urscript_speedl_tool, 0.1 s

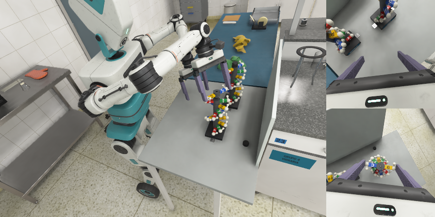R 135 510 593, 19 92 -35, -89 0 -46, 116. L 71 670 799, 15 95 -29, -88 0 -47, 128. Base. Camera 780, -14 68 72, 98 20 0

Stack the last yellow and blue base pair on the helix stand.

speedl(in_tool([-0.021, 0.001, 0.056, 0.00, 0.00, 0.00]), a=5) # right
rq_move(42) # right
speedl(in_tool([0.000, 0.000, 0.000, 0.00, 0.00, 0.00]), a=5) # left
rq_move(1) # left
set_base([0.000, 0.000, 0.00])
